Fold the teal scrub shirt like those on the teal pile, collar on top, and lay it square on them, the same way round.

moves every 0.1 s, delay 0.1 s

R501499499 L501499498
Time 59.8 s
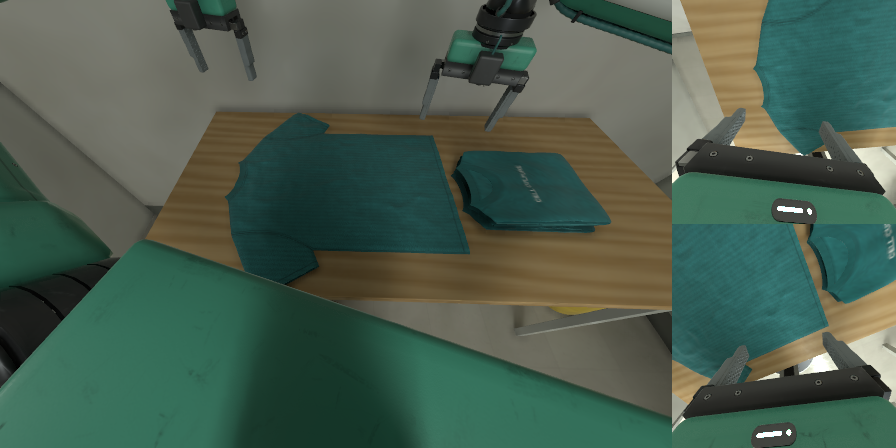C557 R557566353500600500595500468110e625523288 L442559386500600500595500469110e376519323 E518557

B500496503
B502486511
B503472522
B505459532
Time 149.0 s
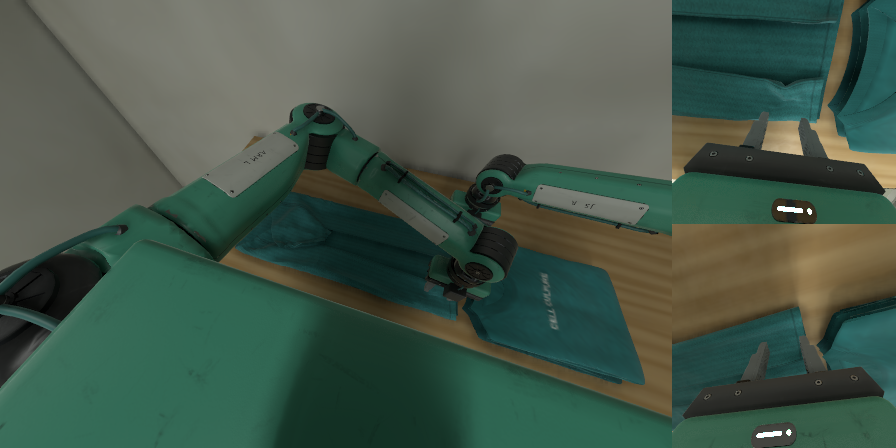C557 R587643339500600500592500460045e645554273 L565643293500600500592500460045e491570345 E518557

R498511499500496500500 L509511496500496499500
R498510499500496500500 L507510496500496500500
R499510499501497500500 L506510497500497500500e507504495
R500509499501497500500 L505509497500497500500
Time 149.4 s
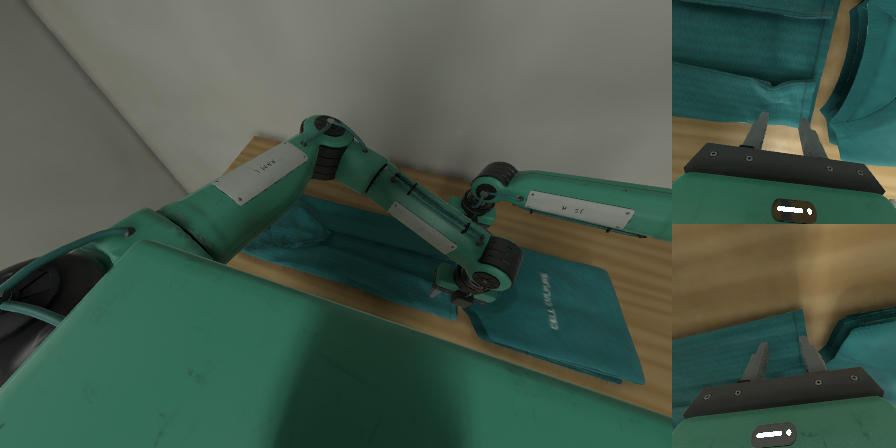C557 R587648339499600500594500466045e644557273 L569648291500600500594500465045e494574342 E518557

R499505499 L503505498
hold
hold
hold
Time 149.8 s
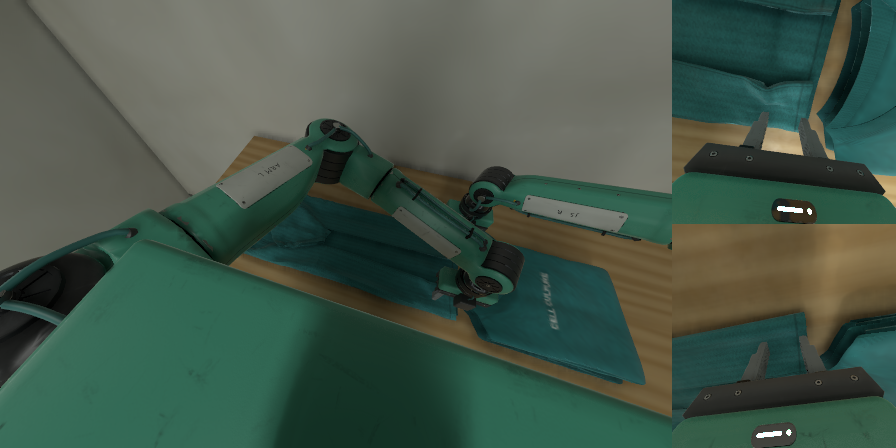C557 R587651339499600501595501468045e644558274 L571650291500600500595500468045e496574340 E518557

hold
hold
L498499500
hold
hold
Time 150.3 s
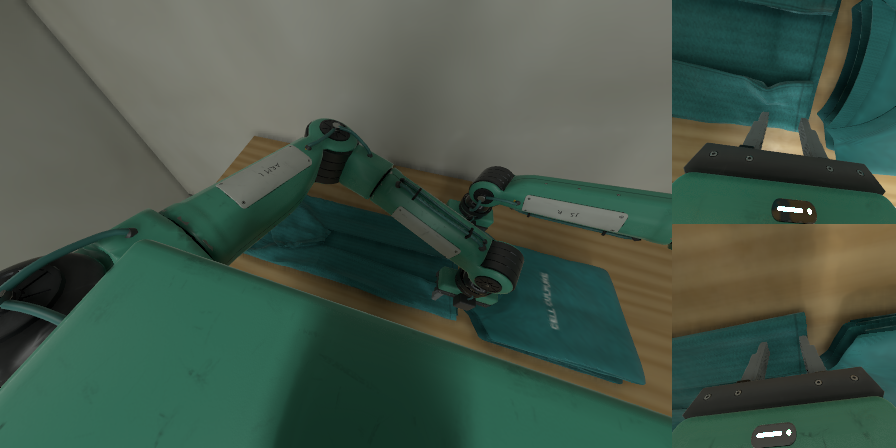C557 R587651339499600501595501468045e644558274 L571650291500600500595500468045e496574341 E518557

hold
R500501499 L499502500
R500504498 L500504500
R499507498 L500507501
R499507498500500499500 L500508501
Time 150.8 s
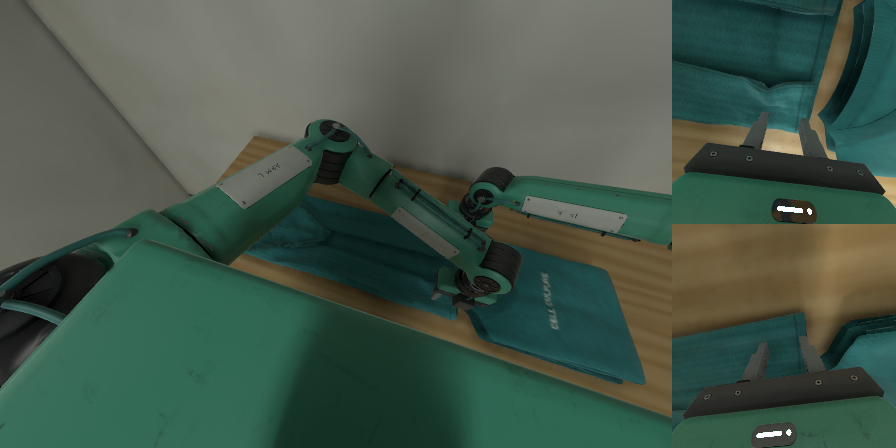C557 R587651339499600501595501468045e644559274 L571651291500600500595500468045e496575341 E518557

R499507498 L500508501501500499500
R499507497 L500508501
R499507497 L500507500
R500505498 L500505500
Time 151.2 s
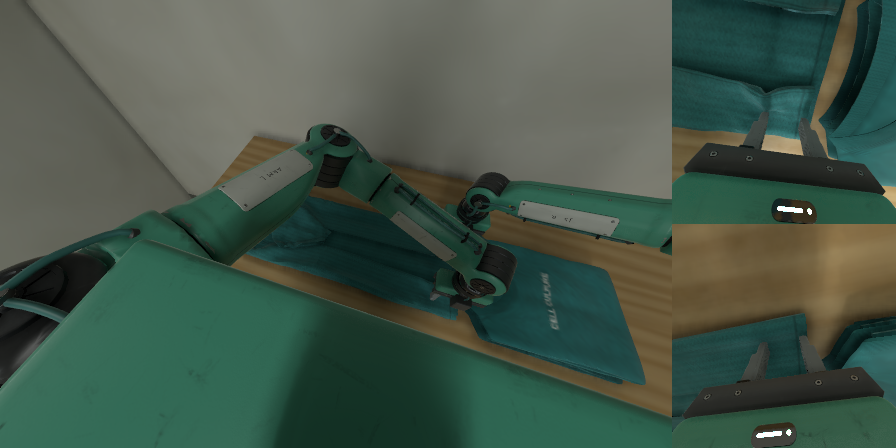C557 R587655338500600500595500468045e644560274 L572655292500600501595500468045e496577340 E518557

R500502499 L500503500
R499500499
hold
hold
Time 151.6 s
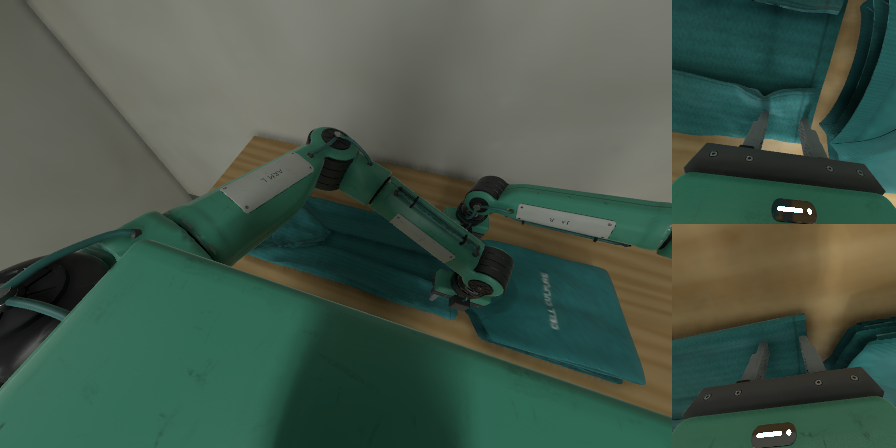C557 R587657337500600500595500468045e644561274 L572657292500600501595500468045e496578340 E518557

hold
hold
hold
R498499500
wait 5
R499501499 L499501499
R499502499 L499502499
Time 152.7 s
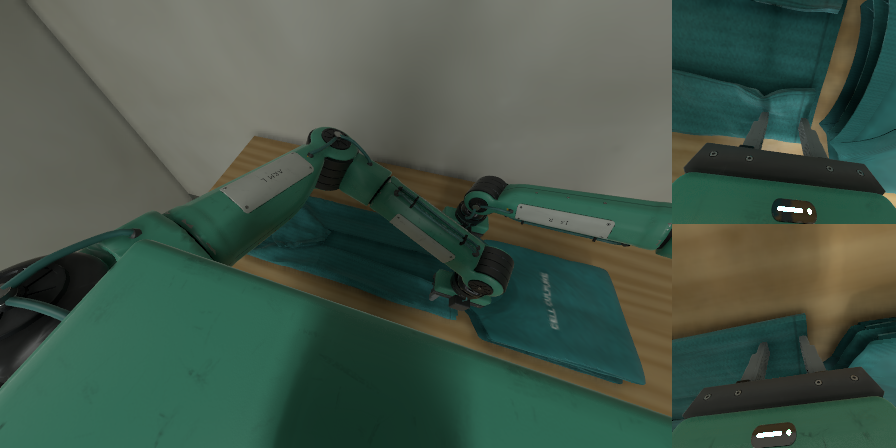C557 R587657337500600500595500468045e643561274 L572657292500600501595500468045e496578340 E518557

R499503499 L499503499
R499503499 L498502500
L498502500
R499502499499500500500 L499503500
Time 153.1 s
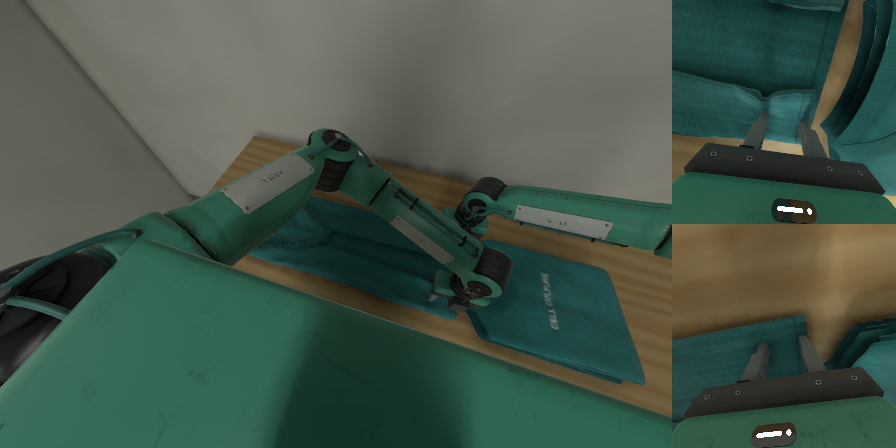C557 R587658337500600501595500468045e643562274 L572658292500600501595500468045e496579339 E518557

hold
R499503499
hold
R498503499500500500496 L498502500500500500496
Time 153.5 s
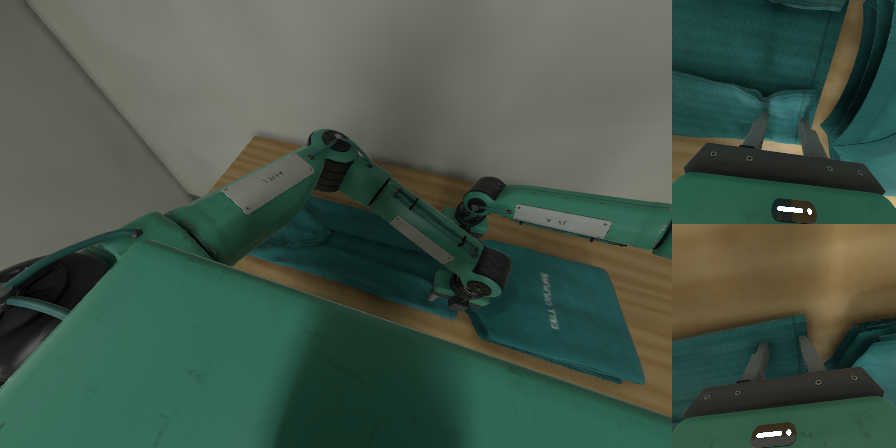C557 R587658338500600500595500468045e643562275 L572658292501600501595500468045e497579340 E518557

R498502500 L497502500
R497502500500500500495 L496502500500500500495
R496503500 L496502501
R496502500500500500495 L496502501500500500495
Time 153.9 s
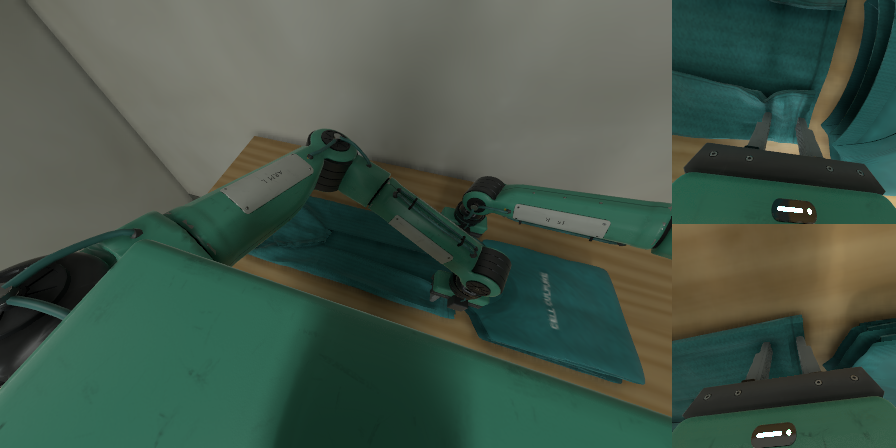C557 R587658338501600500595499468037e643562275 L572658292501600501595499468037e496579340 E518557

R495502500 L495502501
R496503500500500501496 L495502501500500501496
R496502500 L495503502
R496502500500500500495 L496503501500499500495
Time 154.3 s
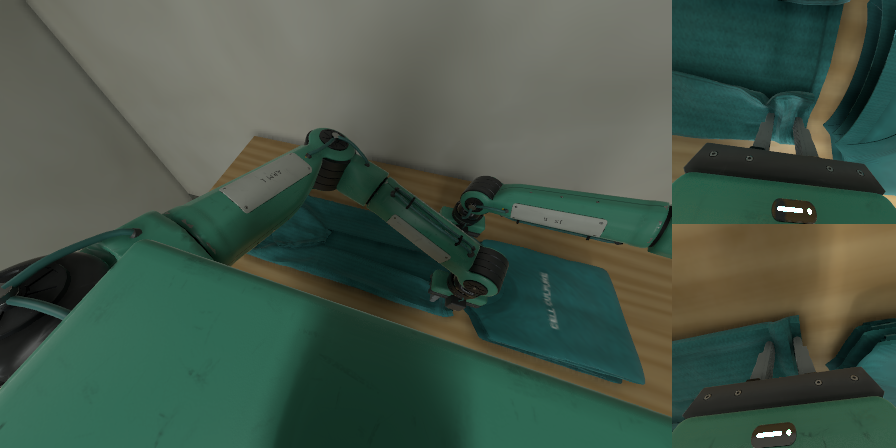C557 R586658338500600500595500468028e643562276 L571658292501600500595499467028e495579340 E518557

R495503500 L495502502
R496502500500500500496 L495502502500500500495
R496502500 L495503501
R496503500500500501495 L496503501500500501495
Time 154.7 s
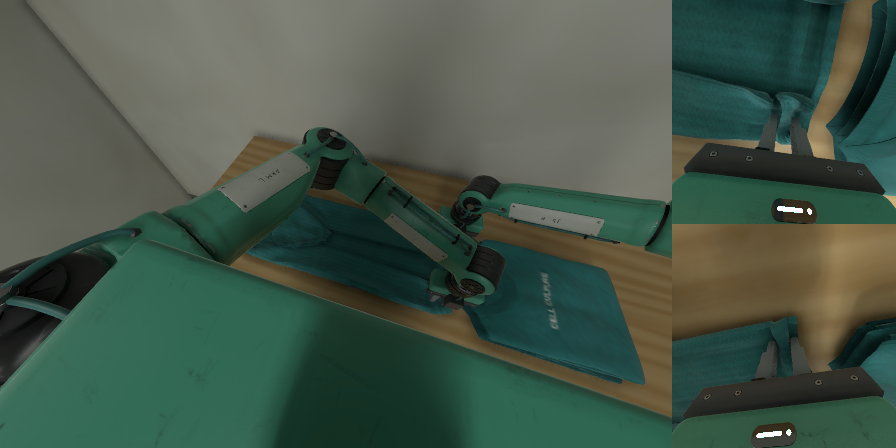C557 R585658339501600500595499468020e642562277 L570658293501600500595499468019e494579341 E518557

R496503500 L495502501
R496502499500500500492 L495502501500500501492
R495502500500500500492 L495503501500500500492
R496503499500500500495 L496503501
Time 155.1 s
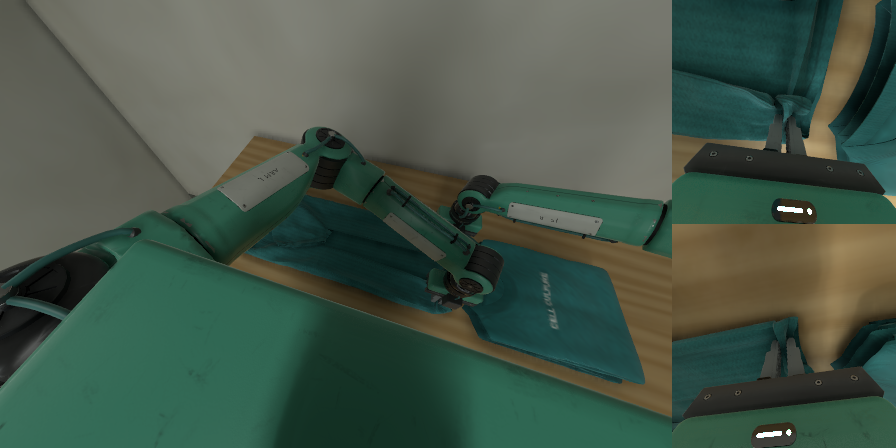C557 R584658339500600500595500468010e642562277 L569658293501600500595499468006e493579342 E518557

R497503499500500500495 L496502501
hold
R498502499
L498503501
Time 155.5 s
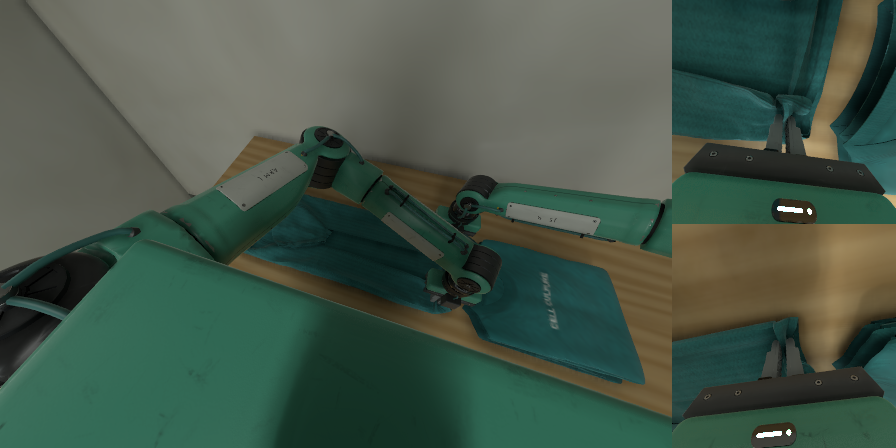C557 R584658339501600500595499468008e641562278 L568658293501600500595499468006e493579342 E518557

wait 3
L499499500500500501505
L498498501501500502509
L499497501501500503500
L500495499501500503514
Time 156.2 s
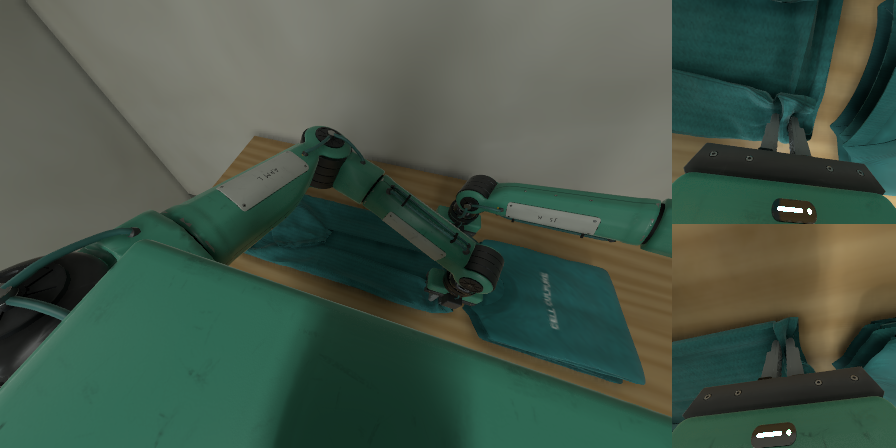C557 R584658339501600500595499468008e641562278 L568658293499600501595501468015e493579342 E518557

L502495498501500503500
L503496497501500503515
L503497495501500503500
L503497494501500503510
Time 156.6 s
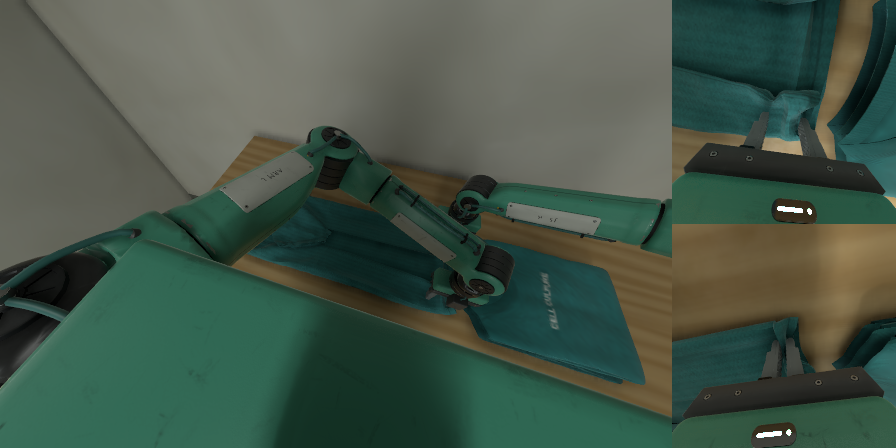C557 R583658339501600500595499468008e641562277 L569656293495600502595505468044e496577340 E518557

L504498493
L504499494501500501500
hold
L499499498
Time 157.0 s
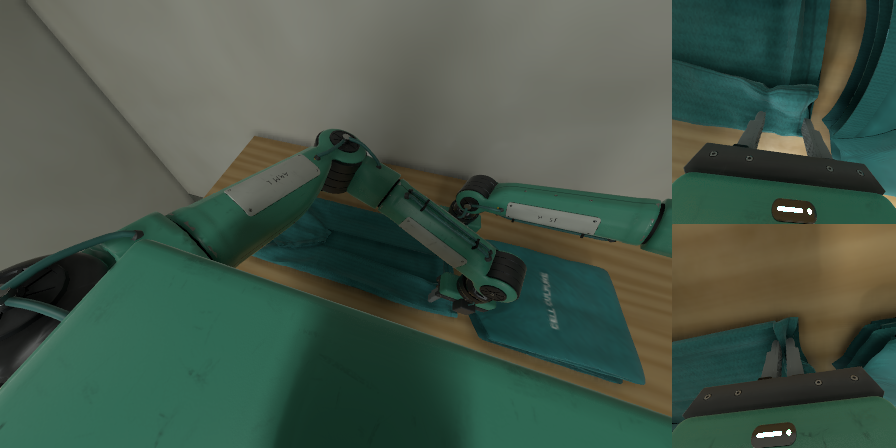C557 R583658339501600500595499468008e641562277 L571656290492600503594509468054e500577337 E518557

hold
hold
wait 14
L500501498
L501502496499500500500
